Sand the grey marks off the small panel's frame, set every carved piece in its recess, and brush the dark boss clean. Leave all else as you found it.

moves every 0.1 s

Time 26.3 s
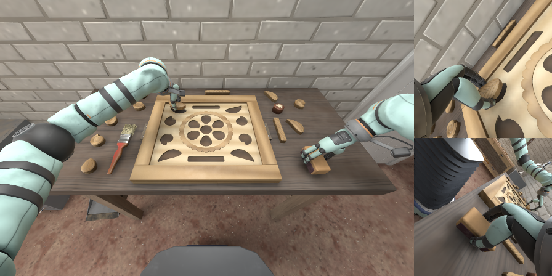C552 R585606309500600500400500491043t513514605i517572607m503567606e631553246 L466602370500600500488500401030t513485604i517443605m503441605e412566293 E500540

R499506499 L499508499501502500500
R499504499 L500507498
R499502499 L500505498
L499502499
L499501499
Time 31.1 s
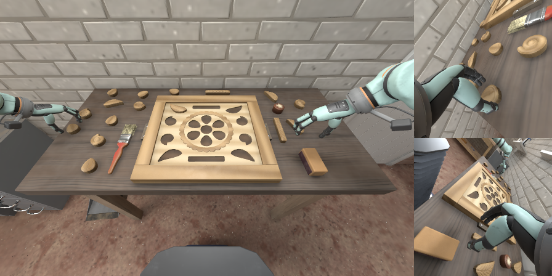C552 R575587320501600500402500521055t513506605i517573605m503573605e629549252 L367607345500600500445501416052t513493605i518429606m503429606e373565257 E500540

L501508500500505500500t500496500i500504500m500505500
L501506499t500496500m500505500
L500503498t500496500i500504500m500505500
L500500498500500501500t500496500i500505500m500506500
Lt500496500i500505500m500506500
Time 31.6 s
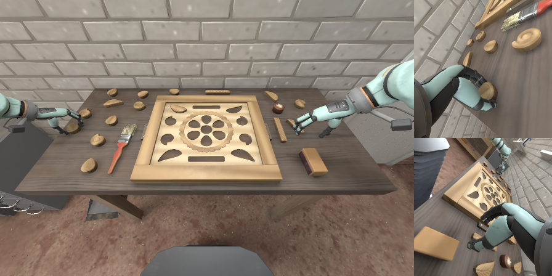C552 R575587320501600500402500521055t513506605i517573605m503573605e629549252 L367611345500600500442500419041t513488605i518434606m503436606e374567258 E500540

Lt500496500i500506500m500506500
Lt500501500i500506500m500500499
Lt500499499i500502499m500502499
Lt500493499i500504499m500503499
Rt500501500i500498500m500497500 Lt501487498i500505498m500505499
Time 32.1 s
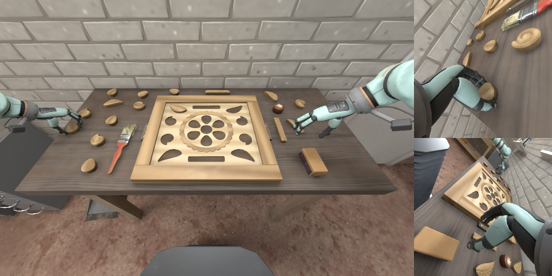C552 R575587320500600500402500521055t513506605i517573605m503573605e629549252 L367611345500600500442500419038t513489604i518439605m503439605e374567258 E500540

R500499500t500507500i500495500m500495500 L501495499i500505499
R500499502t500509500 L501491499i500506499
R499500504500499500500t500503500i500495500m500495500 L502485499500501500500
R498501507500498500500t500503500i500495500m500495500 L505479498500502500500
R498501510500498501500i500499500m500499500 L514474497500506500500i499506499
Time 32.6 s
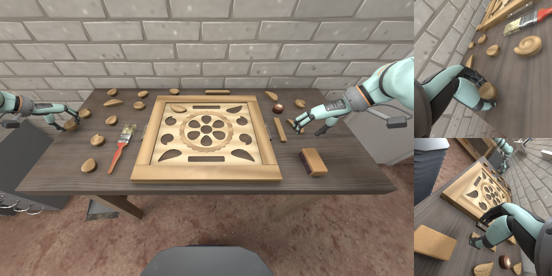C552 R575588323500600500402500519042t513512605i517566605m503566605e628551255 L368605345500600500440500420036t513487604i518439605m503439605e374564258 E500540

R498501511500498500500t500508499i500496500m500499500 L526472497500511500500
R497502512500497500500t500502500i501498500m500498500 L540476495500516500500
R497502512500497500500t500505499i500495499 L551481494500521499500t500487499i500507499m501505499
R497502512501497500500t500498500i501500500 L560486493500525499500t500486498i500508498m501506498
R497502512501497500500i500501500 L566491492500528499500t500485498i500509498e510502517
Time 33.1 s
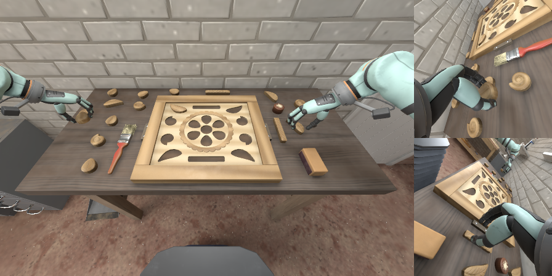C552 R573590330500600500401500514033t513517604i518562605m503564605e624555263 L391594343499600501417500444036t513487604i518439605m504439605e374562260 E500540

R498501512500497500500 L569496492500529499500
R498501512500498500500t500499500 L569498493499529500500
R497502511501498500500 L569499493499529500500
R497501511501497500500 L570498492500529499500
R497501510500497500500 L570498492500529499500
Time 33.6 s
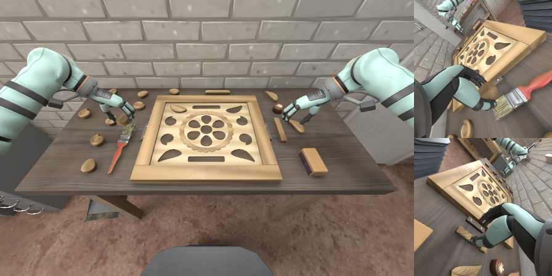C552 R571591337500600500400500508036t513515604i518564605m503564605e619558270 L429593339499600500400499496036t513487604i518439605m504439605e385565274 E500540

R497501510500498500500 L569499492500529499500
R497503510501498500500 L568500492500528499500
R497506509501498500500 L567501492500528499500
R498509508500498499500 L563503493500527500500
R498511507500498499500 L557505493500524500500
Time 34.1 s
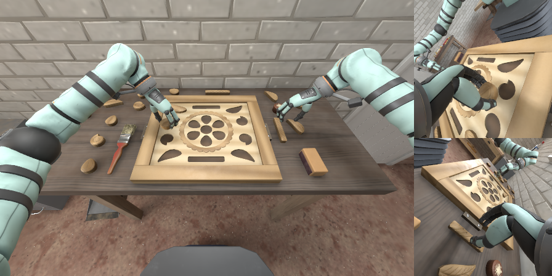C552 R570595343500600499400500504036t513515604i518564605m503564605e613560276 L467594336499600500413499549036t513487604i518439605m504439605e409566291 E500540

R498513506 L547507494500519499500
R498515504501499500500 L535509495501515499500
R498514502 L523508496501510499500
R498512500 L512507497500505500500
R498508499500500500500 L504505498t502485498
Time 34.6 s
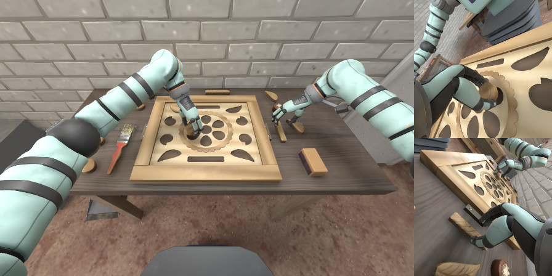C552 R569603346500600500400500502036t513515604i518564605m503564605e610565278 L485600334500600500428500570036t513487604i518439605m504439605e425567297 E500540

R499504499 L500502499
L498500499
hold
hold
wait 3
R498498499 L498498499
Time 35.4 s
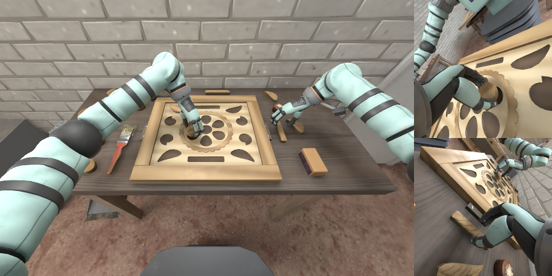C552 R569605346500600500400500502036t513515604i518564605m503564605e610566278 L485601334500600500428500570036t514487605i518439605m504440605e426567297 E500540

hold
hold
hold
R498503498t500505500i500495500m500495500 L498502498500504500500t500486498i499507499
R497507498 L498506498500508500500
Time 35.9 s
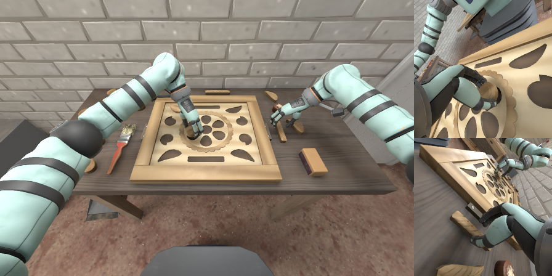C552 R568606346500600500400500502032t513517604i518561605m503561605e610566278 L484602334500600500431500573036t514487605i518439605m504440605e426567297 E500540

R497509499t500505500i500495500m500495500 L499508499501508500500t500487498
R498509499t500504500i500495500m500495500 L499507499501505500500
R499506498t500504500i500495500m500495500 L499506499500502500500t500488498
R499502498t500504500i500495500m500495500 L499504498i500507499
Rt500504500i500495500m500495500 L499502498
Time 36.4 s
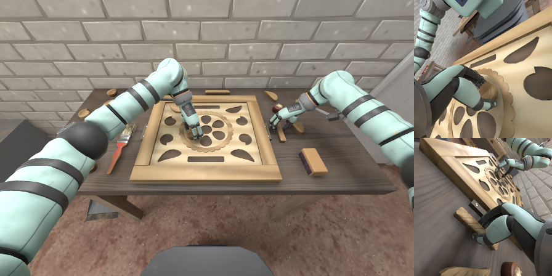C552 R568610346500600500400500502019t513523605i518554605m503554605e609569277 L484606334500600500436500577036t513487604i518439605m504440605e428569297 E500540

R499499499t500504500i500495500m500495500 L499502499
Rt500501500i500499500m500499500
Rt500505498i500497499m500499499
Rt501510497i500495498m500498498
Rt501511497i500494498
Rm500497499 Lt501487498
Rt500511497i499493498m500496499 Lt501485498i499508498m500506498
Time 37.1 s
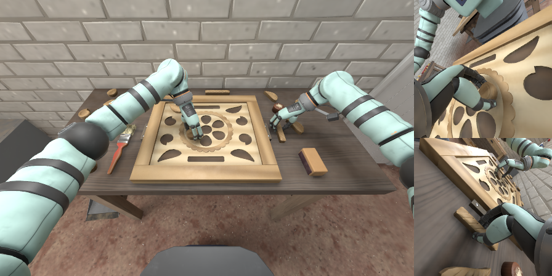C552 R568611346500600500400500502016t513524604i518552605m503553605e609569278 L484606335500600500436500577036t513487604i518439605m504439605e429569297 E500540

L499500500
L499500501
L499500501m500507498
hold
hold
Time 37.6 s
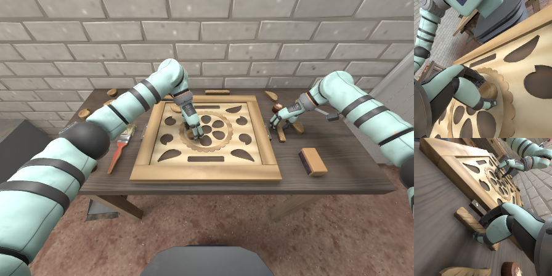C552 R568611346500600500400500502016t513524604i517552605m503552605e609569278 L485606335500600500436500577035t514486604i518438605m503439605e429569297 E500540

hold
L498501499
hold
hold
L499500498
L500500498
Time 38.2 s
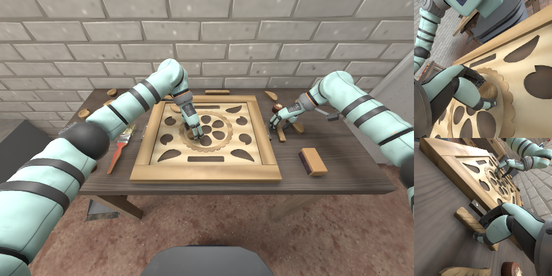C552 R568611346500600500400500502016t513524604i517552605m503552605e609569278 L484606335500600500436500577035t513487605i518438605m503439605e429569297 E500540

hold
R499498499 L500500498
hold
L500501498
L500501499t499486497i500508499
L499501499
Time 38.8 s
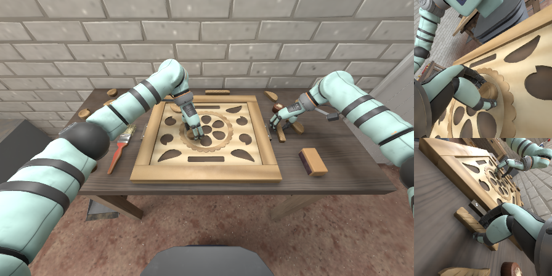C552 R568610346500600500400500502016t513524604i517552605m503552605e609569278 L485606335500600500436500577035t514487605i518439605m503440605e429569297 E500540

hold
hold
hold
R499495499 Lt500492499i500503499m500503499
R499491499 L499500499t501500500i500501500m500501500
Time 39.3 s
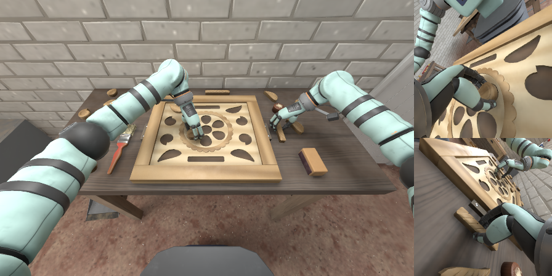C552 R568610346500600500400500502016t513524604i517552605m503552605e609568278 L485606335500600500436500577036t512488604i518439605m503440605e429569297 E500540

R498485498 L499499499t500501500i500499500m500499500
R496478497500502500500 L499498499t500501500i500498500m500498500
R491474495500505499500 L498496499t500502500i500497500m500497500
R484473492500509500500 L498493499t500502500i500497500m500497500
R476475488500514500500 L497488497t500507500i500490500m500490500
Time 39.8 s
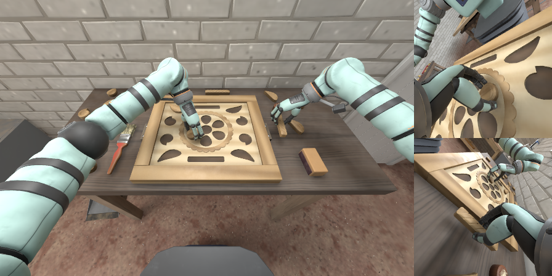C552 R564599344500600500401500510016t513524604i517552605m503552605e612563276 L485605335500600500436500577042t512491604i518436605m503437605e429568297 E500540

R470480484500519500500 L494484496500498500500i500490500m500489500
R465487482500522501500 L486481494500494500500t500504500
R462492481500523501500 L478480491500490499500t500501500
R462495481500522500500 L467483487500485499500
R464497482500521500500 L456486483500480500500
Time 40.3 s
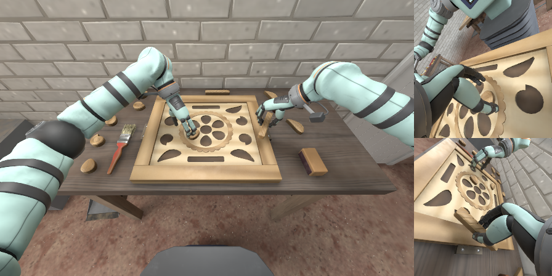C552 R545593335501600500413501549016t513524604i517552605m503552605e616558273 L475596331500600501425499566057t512496604i518426605m503426605e414566294 E500540

R467498483500520501500 L446490480499476500500e441507469
R469498484500519501500 L440494478499473499500
R470499485500519501500 L438497476499471499500
R471499485500518501500 L437499476499471500500
R471498485500518501500 L438500477499472500500
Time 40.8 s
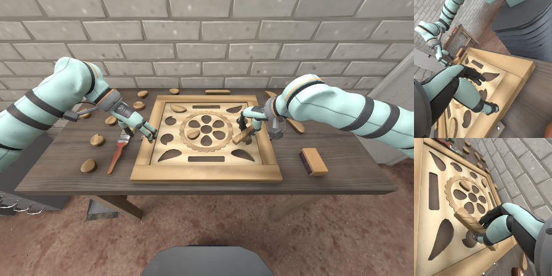C552 R528593326500600500436500577016t513524604i517552605m503552605e611556279 L443593319500600501402500520057t512496604i518426605m503426605e381567268 E500540

R471498486500518500500 L441499478499473500500
R471499485499518500500 L448499480499475500500
R471499485499519500500 L454500482499478500500e479480450
R471500485500519500500 L461501484499482501500e487484460
R471502485500519501500 L466504486499484501500e492486467
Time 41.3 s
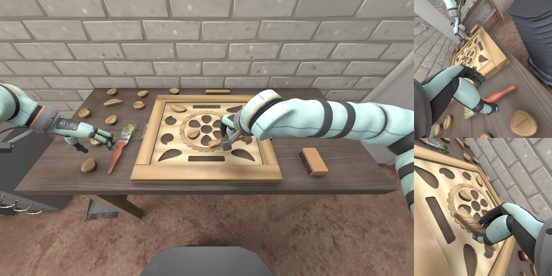C552 R512593318501600500467500594016t512524604i517552605m503552605e595554292 L416593309501600500403501475057t512496604i518426605m503426605e366556238 E500540

R473503485500518501500 L472507488500487501500e495491473
R475505486500517500500 L478510490500490500500e497499479
R479508488500514500500 L483513492500492500500e498504483
R484509491500511501500 L488515494500493501500
R490508494500507501500 L493515495
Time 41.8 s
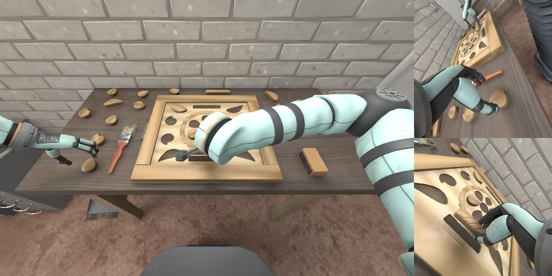C552 R499598312500600500495500600016t512524604i517552605m503552605e575549300 L404600304500600501410501456057t512496604i518426605m503426605e364556226 E500540

R495507496500504500500 L497512497500498500500
R499505497 L500508498
R500502498 L501504498
R501500499
hold
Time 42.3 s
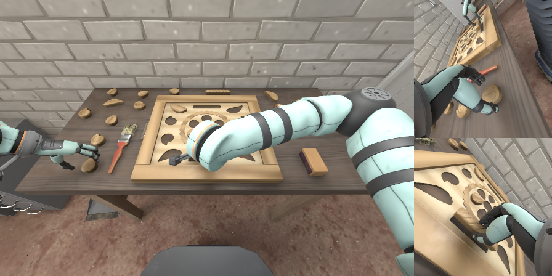C552 R497600311501600500499500600016t512524604i517552605m503552605e571550301 L402605304500600501411501455057t512496604i518426605m503426605e364559224 E500540

hold
hold
hold
R502499499
R503499499 L502498499
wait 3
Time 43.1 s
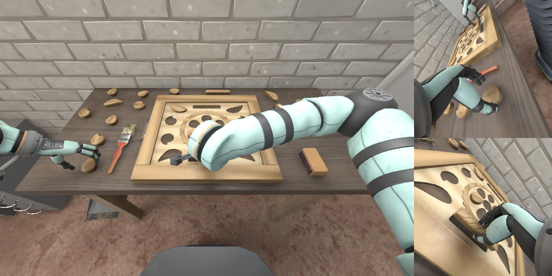C552 R498601311500600500499500600016t512524604i517552605m503552605e572550301 L403605304500600501411501455057t512496604i518426605m503426605e364558224 E500540

R501502498 L502503499500501500500t500494500i499506500m500505500
R501506498500499500500 L503508500499503500500
R501507498 L503509500t500494500i500506500m500505500
R502507498 L502507500500502500500t500495500i500505500m500505500
R501506498 L501505499t500495500i500505500m500505500
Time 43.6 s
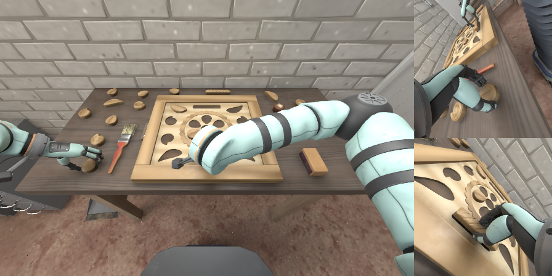C552 R498604310501600500498500600016t512524604i517552605m503552605e572553300 L404609304501600499409500458045t512490604i518433605m503432605e365561226 E500540

R501504499 L501502498i500505500m500505500
R501502499t501510498 L501500498t500496500i500505500m500505500
R501501499 Lt500501500i500499500m500505500
Lm500505500
R501500499 Lt501496500i500502500m501500500
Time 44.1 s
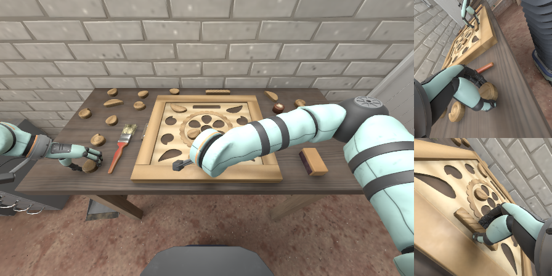C552 R498606311500600500498500600016t513524604i517552605m503552605e572554301 L404610304501600500409500458039t512489604i518436605m503438605e365562226 E500540

Lt501489499i500506500m500500499
Lt501490499
Rt501508498i500495498m501497499 Lt500492499m500502499
Rt500503500i500498500m500499500 L501496499t500492499i500506499
R501499499t500499500i500501500m500501500 L501491499t500491499m500503500
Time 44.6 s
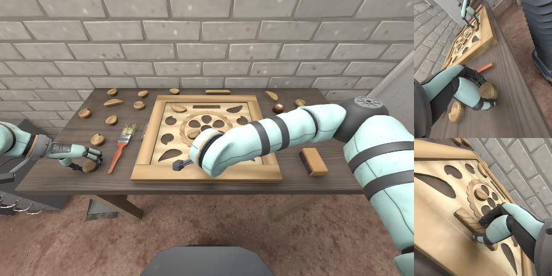C552 R498606311500600500498500600016t512524605i517552605m503553605e572554301 L404610304501600500409500458037t513486604i518437606m503437605e365562226 E500540

R501498499t500498500i500501500 L502484499t500490498i500508498m500505499
Rt500498500i500502500m500502500 L504478500t501489498
R501496499t500498500i500503500m500503500 L510474501
R502493499t500496500i500506500m500506500 L517472503t501488498i499507499
R504488499t500497500 L525476504500501501500
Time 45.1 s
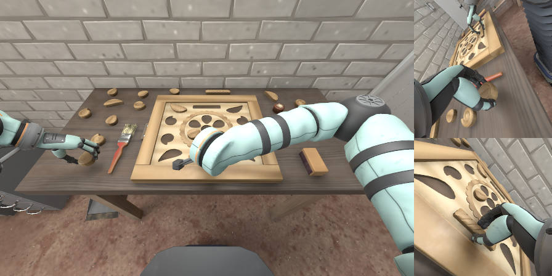C552 R498605311501600500498500600023t512520605i517556605m503556605e572553301 L408599305500600500409500458036t512486604i518438605m503438605e364555228 E500540

R507483499500499500500 L532481506500502500500i499508499
R516480500500498500500 L539486508501502500500t501487498
R527479502500497500500 L544491509501502500500t501486498i500510498
R540479504500495500500t501500500 L548495510500503499500
R550482505500494500500e557501475 L553497512500503499500
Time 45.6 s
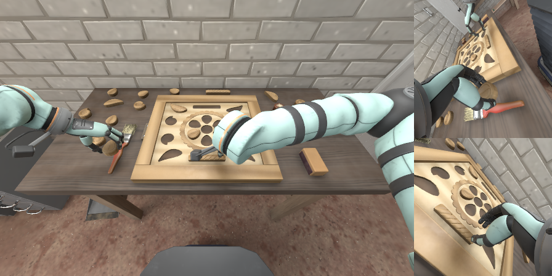C552 R510594312500600500492500600029t512519605i517559605m503560605e587547296 L429593310500600499407500462036t512486604i518438605m503438605e367556244 E500540

R557486505500494500500 L558498513501502500500
R561490505500493500500 L560498513501503500500
R562492505500493500500 L561498513500503499500
R562493506500493500500 L562499513500503499500
R560494506500493500500 L562500513501503500500e545517546
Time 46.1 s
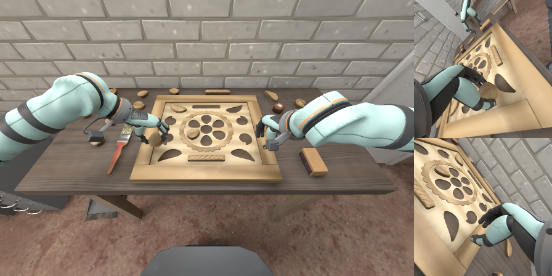C552 R543589316499600500479500598029t513518605i517560605m503560605e619545270 L462593319500600499405499467036t512486604i518438605m503438605e382565271 E500540

R558495505500493499500 L561502513501503500500
R552495505500494499500 L558504513501503499500
R545495505500495500500 L552506512
R536495503500496500500 L542508510501502499500
R527495502500497500500 L532510507
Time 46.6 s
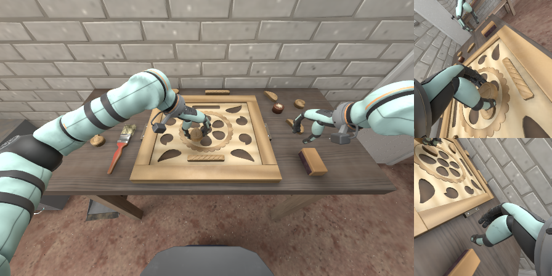C552 R570588319499600500469500595029t513518605i517560605m503560605e629534245 L491596326499600500404499472036t512486604i518438605m503438605e406571289 E500540

R516497501500498499500 L521509504
R508498500 L511508502500500499500
R503498499500499500500 L504506500
L500503499
hold
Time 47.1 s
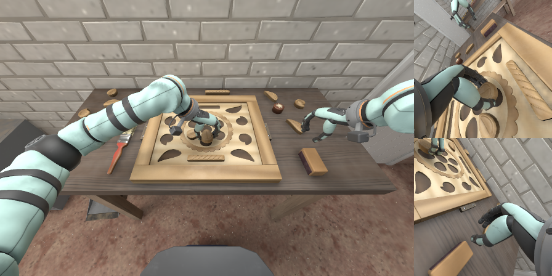C552 R575587320500600500467500594029t513518605i517560605m503560605e629532241 L498600328500600500404500473036t512486604i518438605m503438605e412573291 E500540

hold
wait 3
R497499499 L497499499
hold
R498498499
hold
